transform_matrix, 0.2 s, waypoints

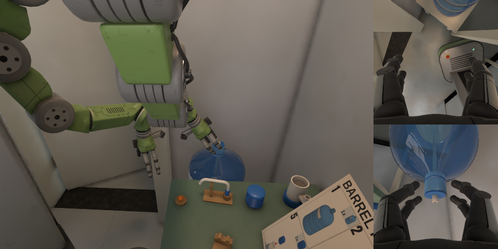R 565 22 37, 46 -32 -83, 58 82 1, 62, tips 18 -39 146, 18 39 147, -18 39 147, -18 -39 146. L 330 198 -24, 0 0 -100, -32 -95 0, 126, tips 18 74 147, 18 -74 147, -18 -74 147, -18 74 147. Base. Camera -76 -430 636, 61 58 -54, 69 -73 -1
right matrix: -0.672 0.578 0.463 0.565 0.481 0.816 -0.320 0.022 -0.563 0.008 -0.826 0.037; gripper: 0.062; thumb: 0.018 -0.039 0.146; index: 0.018 0.039 0.147; middle: -0.018 0.039 0.147; ring: -0.018 -0.039 0.146
left matrix: 0.948 -0.319 -0.001 0.330 -0.319 -0.948 -0.004 0.198 0.000 0.004 -1.000 -0.024; gripper: 0.126; thumb: 0.018 0.074 0.147; index: 0.018 -0.074 0.147; middle: -0.018 -0.074 0.147; ring: -0.018 0.074 0.147
base: 0.000 0.000 0.000

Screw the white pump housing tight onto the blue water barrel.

right matrix: -0.672 0.578 0.464 0.565 0.481 0.816 -0.320 0.021 -0.563 0.008 -0.826 0.039; index: 0.018 0.040 0.146
left matrix: 0.948 -0.319 0.001 0.330 -0.319 -0.948 -0.004 0.198 0.002 0.004 -1.000 -0.024
